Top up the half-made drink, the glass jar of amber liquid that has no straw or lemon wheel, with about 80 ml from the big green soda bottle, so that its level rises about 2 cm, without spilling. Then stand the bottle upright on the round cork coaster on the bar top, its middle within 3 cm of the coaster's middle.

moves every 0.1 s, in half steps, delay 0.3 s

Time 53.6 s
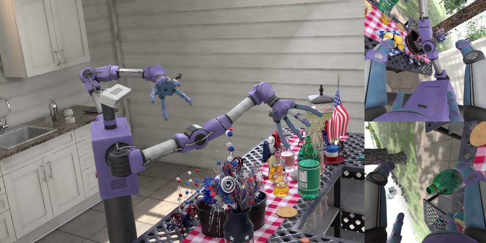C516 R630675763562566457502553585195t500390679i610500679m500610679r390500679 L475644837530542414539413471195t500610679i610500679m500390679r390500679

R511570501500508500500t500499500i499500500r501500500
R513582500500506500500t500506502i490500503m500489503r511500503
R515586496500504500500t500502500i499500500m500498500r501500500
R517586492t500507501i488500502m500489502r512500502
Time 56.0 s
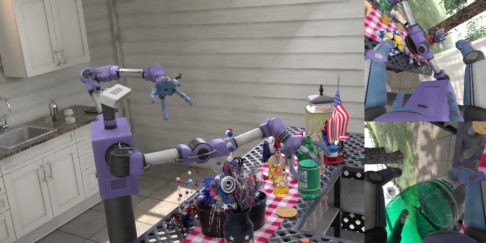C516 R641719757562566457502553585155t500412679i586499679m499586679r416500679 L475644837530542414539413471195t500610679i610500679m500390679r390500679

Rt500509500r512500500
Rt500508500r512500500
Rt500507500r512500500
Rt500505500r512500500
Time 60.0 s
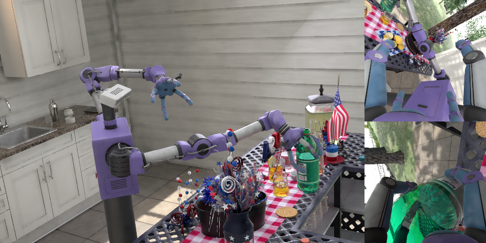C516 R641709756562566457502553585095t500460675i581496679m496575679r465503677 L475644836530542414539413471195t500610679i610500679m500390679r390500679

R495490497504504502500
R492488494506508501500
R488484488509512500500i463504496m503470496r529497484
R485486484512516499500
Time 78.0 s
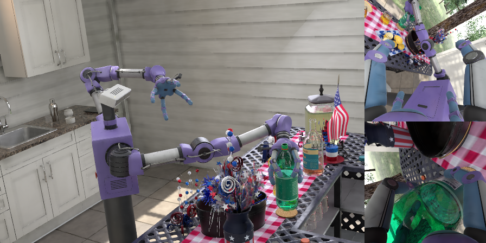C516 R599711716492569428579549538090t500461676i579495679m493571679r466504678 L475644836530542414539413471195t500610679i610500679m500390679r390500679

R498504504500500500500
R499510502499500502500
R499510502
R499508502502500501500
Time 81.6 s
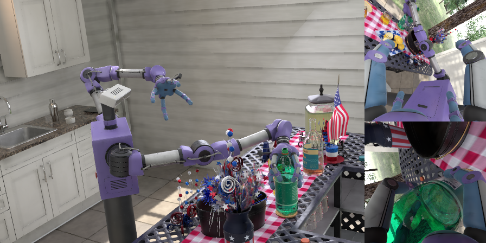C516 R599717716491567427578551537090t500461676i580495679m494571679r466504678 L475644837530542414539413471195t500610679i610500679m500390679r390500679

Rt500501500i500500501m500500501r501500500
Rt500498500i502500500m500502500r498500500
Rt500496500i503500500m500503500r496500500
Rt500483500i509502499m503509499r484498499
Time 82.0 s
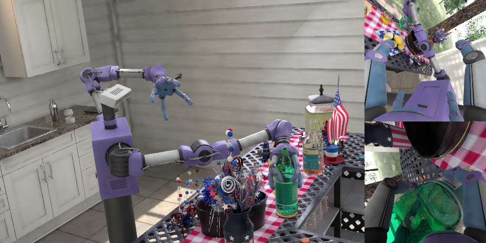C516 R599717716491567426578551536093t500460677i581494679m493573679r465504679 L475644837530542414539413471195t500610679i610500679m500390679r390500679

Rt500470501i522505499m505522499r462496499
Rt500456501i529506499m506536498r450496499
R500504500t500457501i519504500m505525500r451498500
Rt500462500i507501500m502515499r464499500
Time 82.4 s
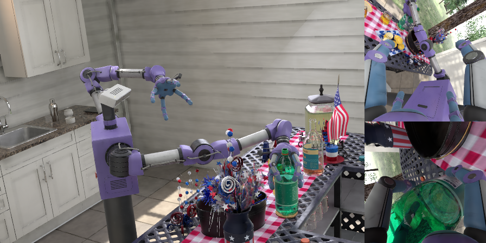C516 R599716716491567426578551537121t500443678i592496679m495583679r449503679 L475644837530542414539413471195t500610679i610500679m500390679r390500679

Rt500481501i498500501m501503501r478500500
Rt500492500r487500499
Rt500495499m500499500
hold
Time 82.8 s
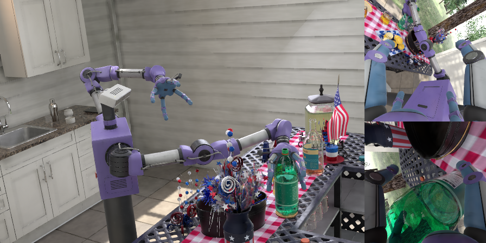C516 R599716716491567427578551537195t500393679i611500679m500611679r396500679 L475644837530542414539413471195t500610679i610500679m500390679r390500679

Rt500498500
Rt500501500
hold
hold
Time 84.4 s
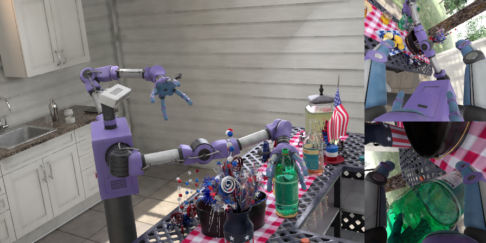C516 R599716717492567426577551538195t500390679i610500679m500610679r390500679 L475644837530542414539413471195t500610679i610500679m500390679r390500679

R502424543500486500500
R498414541500484500500
R495410540500484500500
R493410534500484500500
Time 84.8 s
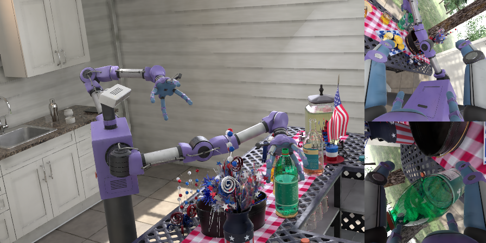C516 R600704725498567426574550544195t500390679i610500679m500610679r390500679 L475644837530542414539413471195t500610679i610500679m500390679r390500679

R492408532498484499500
R490406526498484499500
R490410522500484500500
R491422515500486500500
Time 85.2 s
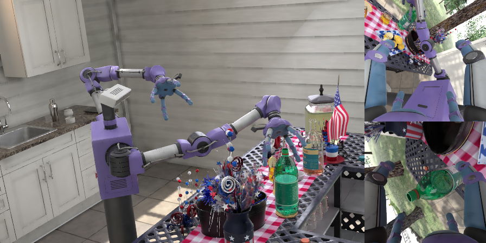C516 R599685733508567426568550553195t500390679i610500679m500610679r390500679 L475644837530542414539413471195t500610679i610500679m500390679r390500679

R490438511500488500500
R493456506500490500500
R495470502
R497486501
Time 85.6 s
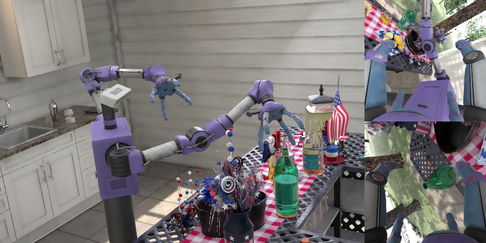C516 R597668736516567428562550560195t500390679i610500679m500610679r390500679 L475644837530542414539413471195t500610679i610500679m500390679r390500679

R500496500
hold
hold
R500500500
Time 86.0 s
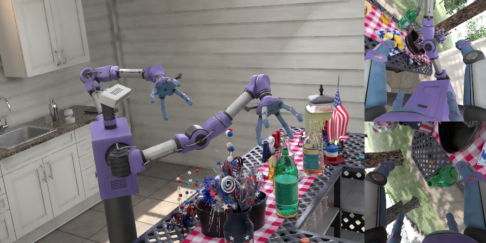C516 R597664737517567428561550562195t500390679i610500679m500610679r390500679 L475644837530542414539413471195t500610679i610500679m500390679r390500679

hold
R500500500500498500500
hold
hold
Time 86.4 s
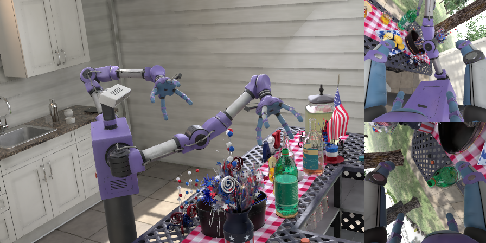C516 R597664737517567428561550562195t500390679i610500679m500610679r390500679 L475644837530542414539413471195t500610679i610500679m500390679r390500679

hold
hold
hold
hold
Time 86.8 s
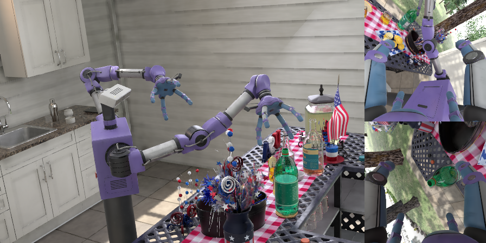C516 R597664737518567428560550562195t500390679i610500679m500610679r390500679 L475644837530542414539413471195t500610679i610500679m500390679r390500679

hold
hold
hold
hold
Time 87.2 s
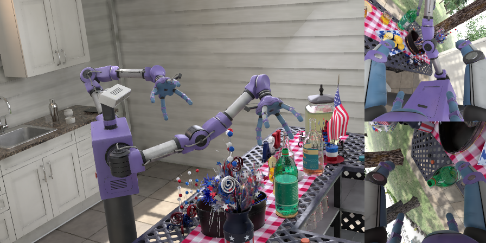C516 R597664737518567428560550562195t500390679i610500679m500610679r390500679 L475644837530542414539413471195t500610679i610500679m500390679r390500679

hold
hold
hold
hold
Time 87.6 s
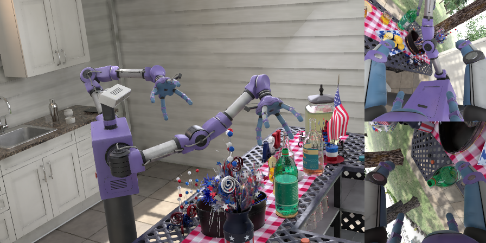C516 R597664737518567428560550562195t500390679i610500679m500610679r390500679 L475644837530542414539413471195t500610679i610500679m500390679r390500679

done
